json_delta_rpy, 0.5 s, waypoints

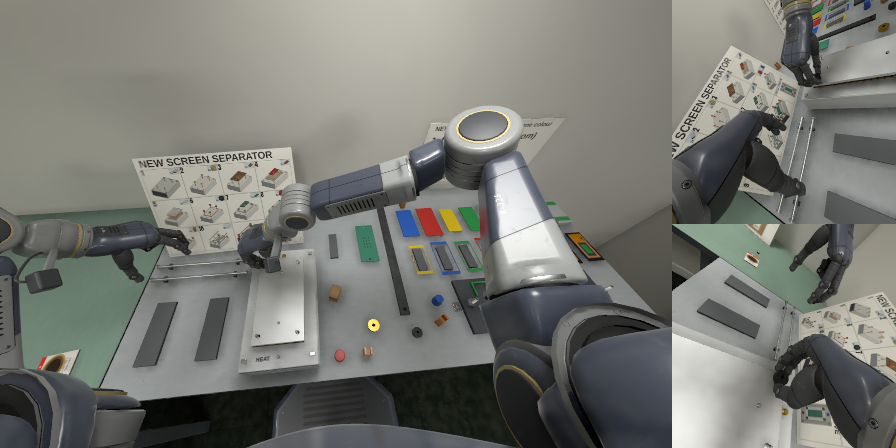R 402 150 116, 0 0 -100, 21 98 0, 16, tips 13 30 124, 24 60 125, 6 61 125, -10 43 56, -22 42 51. L 393 361 173, 0 0 -100, -65 76 0, 86, tips 15 4 125, 23 -97 126, 7 -97 125, -10 -40 66, -22 -39 60. Base. Head -6 52. Camera 108 -6 626, 62 -6 -78, -10 -99 0

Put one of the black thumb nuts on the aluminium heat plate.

{"right": {"position": {"x": 0.3, "y": 0.2, "z": -0.6}, "rotation": {"roll": -0.2, "pitch": 0.3, "yaw": -37.6}, "grip": 0.01, "thumb": {"thumb_x": 4.2, "thumb_y": 16.3, "thumb_z": -5.0}, "index": {"index_x": -1.1, "index_y": -6.5, "index_z": -2.2}, "middle": {"middle_x": -0.2, "middle_y": -7.9, "middle_z": -3.2}, "ring": {"ring_x": -0.1, "ring_y": 0.3, "ring_z": -0.2}, "little": {"little_x": 0.4, "little_y": 0.0, "little_z": 0.0}}, "left": {"position": {"x": 0.1, "y": -0.4, "z": 0.2}, "rotation": {"roll": 0.0, "pitch": 0.0, "yaw": -0.1}, "thumb": {"thumb_x": 0.1, "thumb_y": -0.1, "thumb_z": 0.0}, "index": {"index_x": 0.0, "index_y": -0.1, "index_z": 0.0}, "middle": {"middle_x": 0.1, "middle_y": 0.7, "middle_z": -0.1}, "ring": {"ring_x": 0.0, "ring_y": 0.0, "ring_z": 0.1}, "little": {"little_x": 0.2, "little_y": 0.0, "little_z": 0.1}}, "base": {"forward": -0.1, "left": 0.0, "turn_left": 0.0}}
